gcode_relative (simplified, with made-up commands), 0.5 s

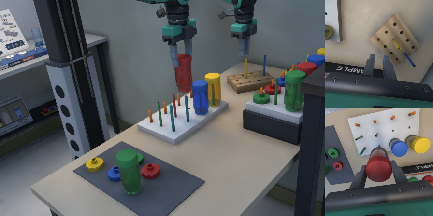R 516 -7 251, 1 -1 -100, 8 100 -1, 55. L 557 341 167, 0 -1 -100, 9 100 -1, 20. Base. Camera 1153 -836 626, -60 66 -46, 78 62 -11

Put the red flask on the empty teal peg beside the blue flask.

T1 G91 G1 X-1.3 Y2.6 Z-3.2 A0.0 B0.0 C0.0 S45.3
T2 G91 G1 X28.7 Y98.3 Z-14.8 A0.0 B0.0 C0.0 S20.4
